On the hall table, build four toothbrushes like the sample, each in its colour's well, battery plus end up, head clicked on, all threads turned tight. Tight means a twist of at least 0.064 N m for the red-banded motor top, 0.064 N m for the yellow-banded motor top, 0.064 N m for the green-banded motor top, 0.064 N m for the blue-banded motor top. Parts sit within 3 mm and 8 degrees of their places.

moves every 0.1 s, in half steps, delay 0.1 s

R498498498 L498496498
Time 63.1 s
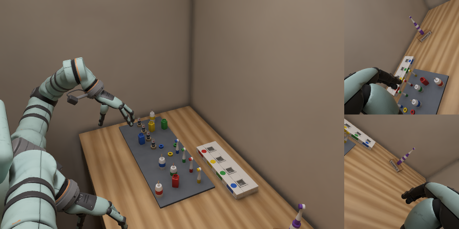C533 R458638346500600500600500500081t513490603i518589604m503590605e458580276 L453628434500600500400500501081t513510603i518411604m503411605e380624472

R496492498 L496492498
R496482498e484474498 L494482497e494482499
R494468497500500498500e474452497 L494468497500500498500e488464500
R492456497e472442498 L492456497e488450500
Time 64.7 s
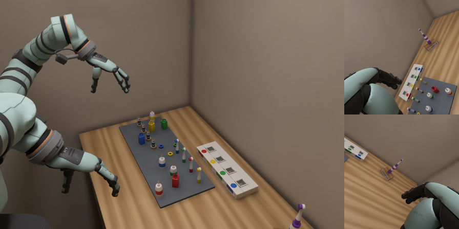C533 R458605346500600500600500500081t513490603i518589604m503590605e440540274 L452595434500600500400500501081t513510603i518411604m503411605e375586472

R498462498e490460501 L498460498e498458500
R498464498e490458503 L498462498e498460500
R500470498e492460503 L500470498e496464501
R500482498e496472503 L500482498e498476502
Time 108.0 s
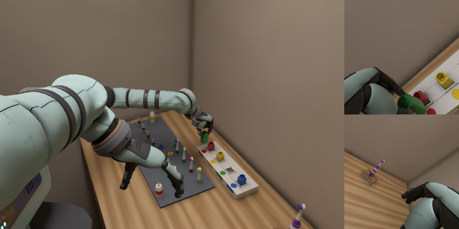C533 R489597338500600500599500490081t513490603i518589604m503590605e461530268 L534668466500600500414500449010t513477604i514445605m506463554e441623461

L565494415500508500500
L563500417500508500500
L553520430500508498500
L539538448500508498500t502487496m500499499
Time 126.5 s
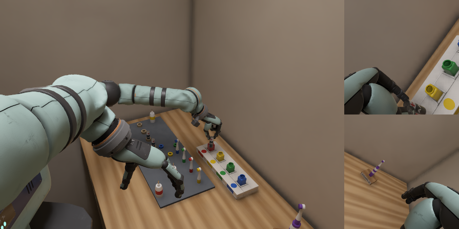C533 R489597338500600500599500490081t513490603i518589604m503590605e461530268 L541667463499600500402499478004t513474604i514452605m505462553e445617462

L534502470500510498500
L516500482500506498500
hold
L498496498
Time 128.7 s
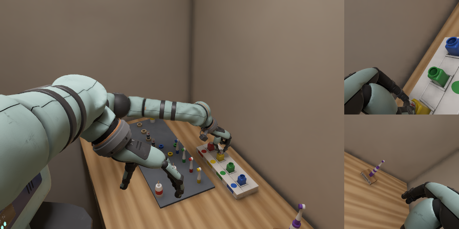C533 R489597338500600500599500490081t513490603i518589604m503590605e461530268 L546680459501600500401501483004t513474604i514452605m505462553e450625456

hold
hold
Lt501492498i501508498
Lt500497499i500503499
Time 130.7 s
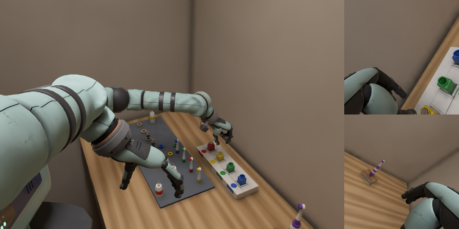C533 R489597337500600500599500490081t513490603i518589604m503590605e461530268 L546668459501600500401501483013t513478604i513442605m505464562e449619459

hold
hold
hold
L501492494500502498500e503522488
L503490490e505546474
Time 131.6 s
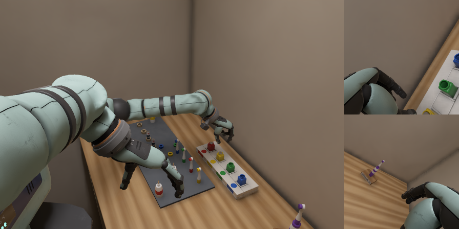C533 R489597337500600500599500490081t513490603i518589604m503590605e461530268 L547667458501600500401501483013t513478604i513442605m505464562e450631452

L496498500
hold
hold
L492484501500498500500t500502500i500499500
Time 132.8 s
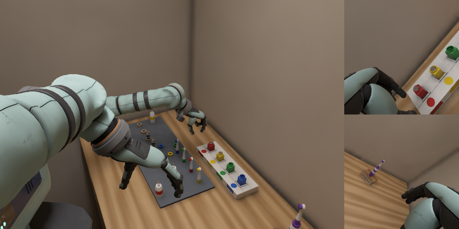C533 R489597338500600500599500490081t513490603i518589604m503590605e461530268 L518664473501600500408501462015t513480604i513441605m505464562e423631461

L412500543500480500500
L412502545500480500500
L412504543502480502500
L412506543502480502500
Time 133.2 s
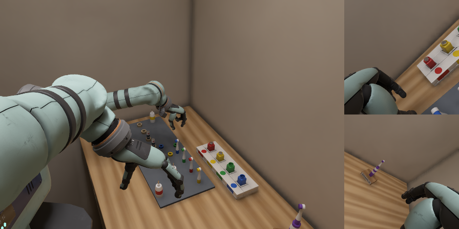C533 R489597338500600500599500490081t513490603i518589604m503590605e461530268 L499665483501600500415501448015t513480604i513441605m505464562e406630461

L412508543500482502500
L412510543500482502500
L416514540500480500500
L425522537502482500500
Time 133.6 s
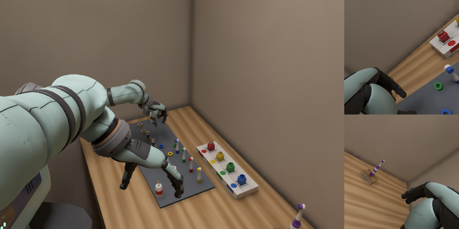C533 R489597338500600500599500490081t513490603i518589604m503590605e461530268 L480668493500600500423500436015t513480604i513441605m505464562e391629458

L436530530502484502500
L459532519500488502500
L481528508500494500500
L494516501
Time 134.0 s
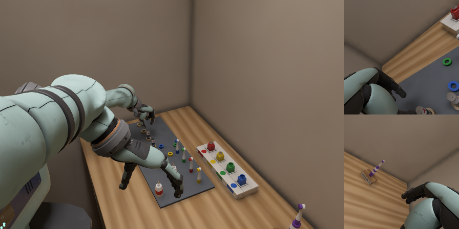C533 R489597338500600500599500490081t513490603i518589604m503590605e461530268 L471676498500600500429500430015t513480604i513441605m505464562e385631454

hold
hold
L498496498500498500500
hold
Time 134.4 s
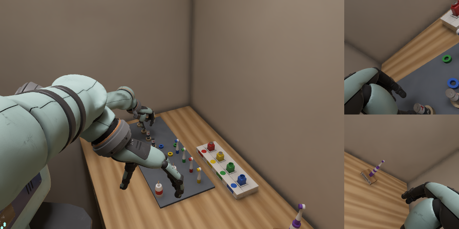C533 R489597338500600500599500490081t513490603i518589604m503590605e461530268 L471676498500600500429500429015t513480604i513441605m505464562e385632453

L498496498
hold
L500504498
L500514498e505514491
L498522498
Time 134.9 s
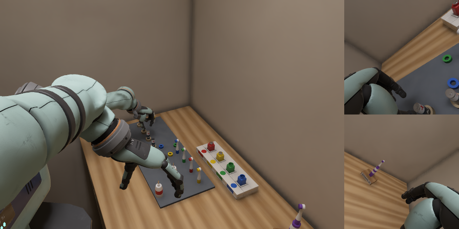C533 R489597338500600500599500490081t513490603i518589604m503590605e461530268 L471678498500600500429500429015t513480604i513441605m505464562e386633452

L498526498t500498500i500503500
L498520498t500496500i500505500
L498508498t500496500i500506500
L498500498t500496500i500506500
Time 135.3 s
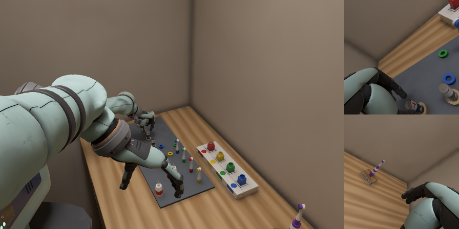C533 R489597338500600500599500490081t513490603i518589604m503590605e461530268 L471683498500600500429500429011t513478604i513445606m505464562e387635451

Lt500497500i500506500
Lt500497500i501506500
Lt500497500i501506500
Lt500499500i500503499
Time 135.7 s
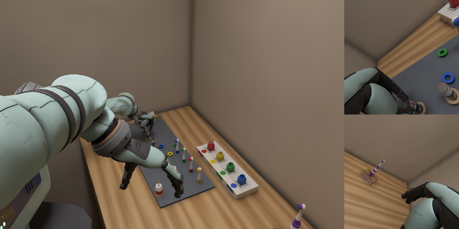C533 R489597338500600500599500490081t513490603i518589604m503590605e461530268 L471683498500600500429500429005t513475604i513451606m505464562e387635451

Lt501495498i501506497m500500499
L498494498t501490497i502510496m500500497
L500476498500502500500t501489497i502510496
L502454496500504500500m500500497
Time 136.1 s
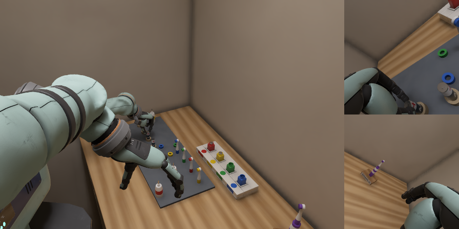C533 R489597338500600500599500490081t513490603i518589604m503590605e461530268 L471682498500600500429500429004t513475604i514452605m505463560e386634452

L516434488500508500500m500500497
L531422476500514500500
L553428460500520500500m500500497
L573444449500520500500
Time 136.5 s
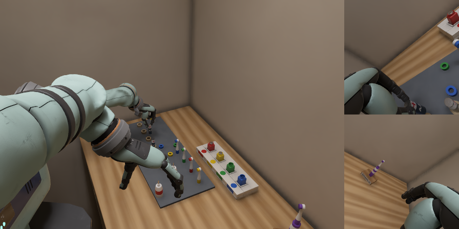C533 R489597338500600500599500490081t513490603i518589604m503590605e461530268 L476668494500600500424500435004t513474604i514453605m505463557e389628458

L584460442500520500500
L588472441500520500500t501489497m500500498
L588480439500520498500
L586486438498520498500e578508508
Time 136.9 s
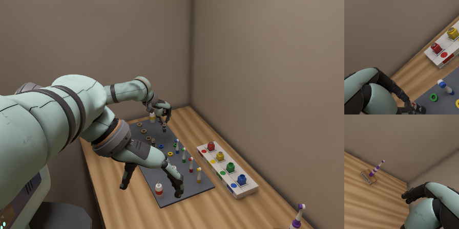C533 R489597338500600500599500490081t513490603i518589604m503590605e461530268 L495661482499600501415500448004t513474604i514452605m506463554e404626463

L586490438498520500500m500499499e582510502
L588494439500520500500
L589496437500520498500
L589498437498522498500
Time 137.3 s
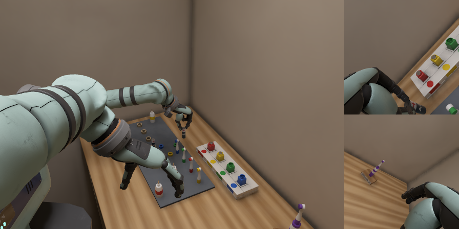C533 R489597338500600500599500490081t513490603i518589604m503590605e461530268 L515660469499600501408499461004t513474604i514452605m506462553e423627463

L586500438498522498500
L586500438498520498500
L588504439498520498500
L586508438500520498500
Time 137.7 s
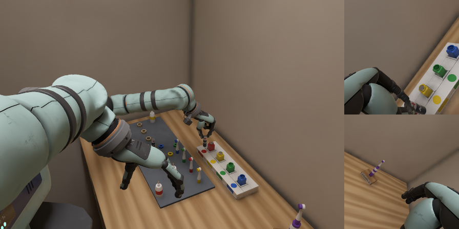C533 R489597338500600500599500490081t513490603i518589604m503590605e461530268 L535661455499600500403499476004t513474604i514452605m506462553e442629457

L578512443500518500500
L567516450500516498500
L545522465500512498500
L523524481500508498500
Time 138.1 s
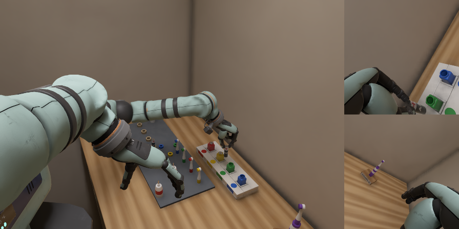C533 R489597337500600500599500490081t513490603i518589604m503590605e461530268 L551664444499600501401499489004t513474604i514452605m506462553e456630449

L507514491
L499504496
hold
hold
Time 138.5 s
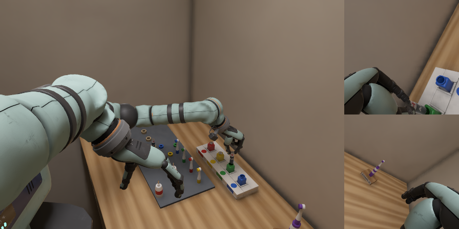C533 R489597338500600500599500490081t513490603i518589604m503590605e461530268 L553668443500600501400500492004t513474604i514452605m506462553e457631447

L498500498500500504500
L500506496499500506500
L500508496
L498508498
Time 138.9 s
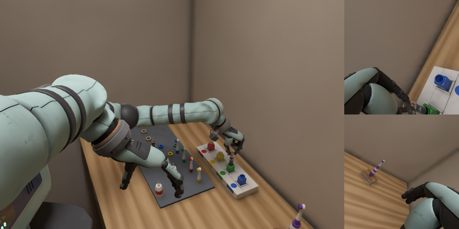C533 R489597337500600500599500490081t513490603i518589604m503590605e461530268 L554669442497600500400497492004t513474604i514452605m506462553e458631446

hold
L498498500
hold
hold
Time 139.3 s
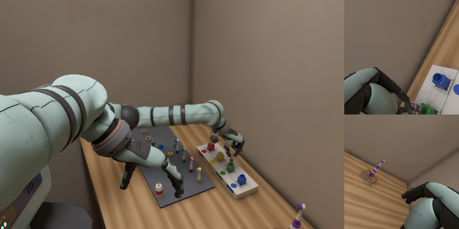C533 R489597338500600500599500490081t513490603i518589604m503590605e461530268 L554671443497600500400497492004t513474604i514452605m506462553e458631446

L496510498
L496524498t502489497
L498528498
L498528498
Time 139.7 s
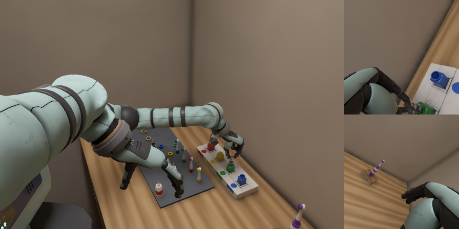C533 R489597337500600500599500490081t513490603i518589604m503590605e461530268 L554674443497600500400497492004t513474604i514452605m506462553e458633445

L496522498
L496516500
L498508498
L498500498
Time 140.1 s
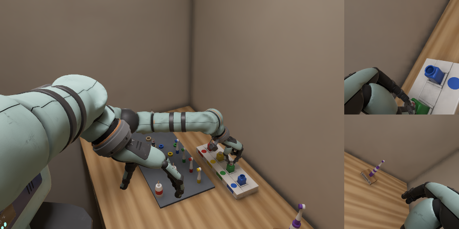C533 R489597338500600500599500490081t513490603i518589604m503590605e461530268 L553680443497600500400497492004t514474604i514452605m506462553e458634444

hold
hold
Lt501495499i501505499
L498494498t499500500i500501500
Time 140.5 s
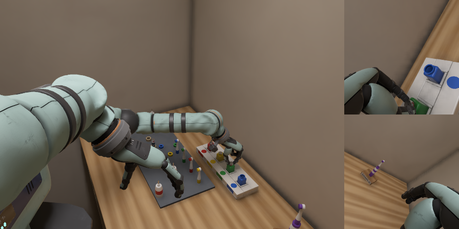C533 R489597338500600500599500490081t513490603i518589604m503590605e461530268 L554680443497600500400497492004t514474604i514452605m506462553e458634444

Lt500501500i500499500
Lt500502500i500499500
Lt500502500i500498500
Lt500502500i499497500
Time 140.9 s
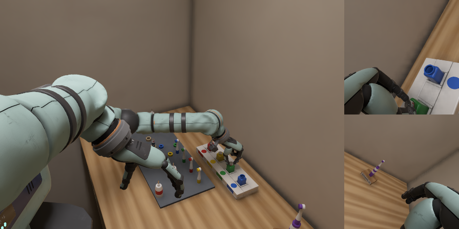C533 R489597338500600500599500490081t513490603i518589604m503590605e461530268 L554680443497600500400497492008t514476604i514450606m506462553e458634444

Lt500503500i499493500m500501503
Lt499501500m500502504
Lm500501506
Lm500500503
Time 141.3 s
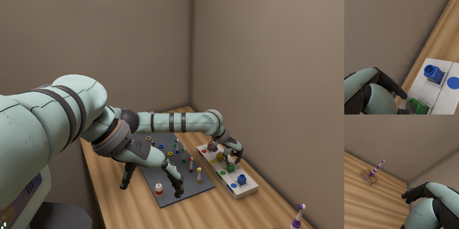C533 R489597338500600500599500490081t513490603i518589604m503590605e461530268 L554680443497600500400497492012t513478604i513444606m506464557e458634444

Lm500500502
L496492500t500502500i500499500m500500502
L492478501500498500500m500500503
L485466504500496500500i500499500
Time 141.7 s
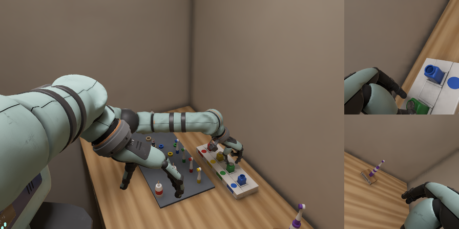C533 R489597338500600500599500490081t513490603i518589604m503590605e461530268 L553678443497600500400497491013t513479604i513442606m506464560e457633445

L461466519500492500500
L433472534500488500500m500499501e441506535
L418480540500486500500
L412486543500484500500
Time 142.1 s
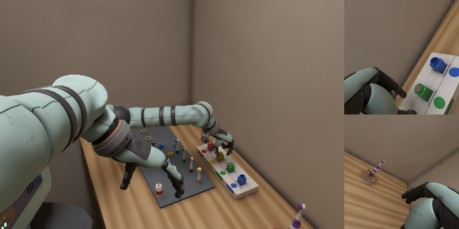C533 R489597338500600500599500490081t513490603i518589604m503590605e461530268 L541673449497600500402497483015t513480604i513442606m506463562e445634452

L412490545500482500500
L412494545500482500500
L412496545500484500500
L412496545500484500500
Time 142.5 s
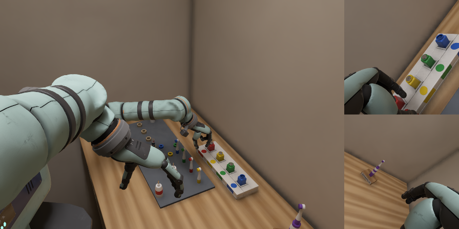C533 R489597338500600500599500490081t513490603i518589604m503590605e461530268 L522672460498600500405498470015t513480604i513442606m506463562e426632459

L412496545502484500500
L412496545502484500500
L412498545500482500500
L412500545500482500500e418494494
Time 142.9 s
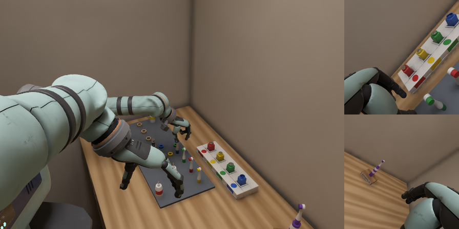C533 R489597338500600500599500490081t513490603i518589604m503590605e461530268 L503672470499600500409499458015t513480604i513442606m506463562e407629462

L412500545500484500500
L414502544502484500500
L420506540502484500500
L431510534500486500500
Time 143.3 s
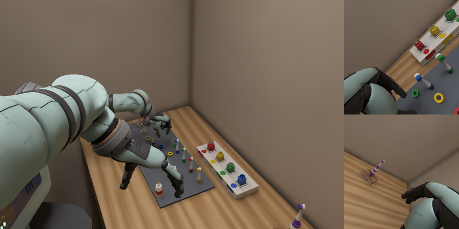C533 R489597338500600500599500490081t513490603i518589604m503590605e461530268 L484673480500600500415500447015t513480604i513442606m506463562e391627459

L453514522500490500500
L472516513502494500500
L487510504
hold
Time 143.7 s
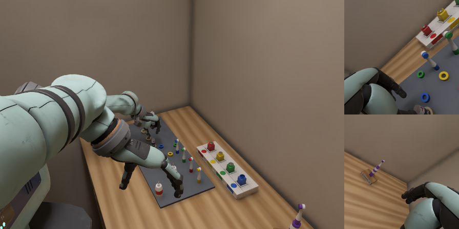C533 R489597338500600500599500490081t513490603i518589604m503590605e461530268 L477676484500600500418500443015t513480604i513442606m506463562e385628456

hold
hold
L498506498
L500516498
L500522500
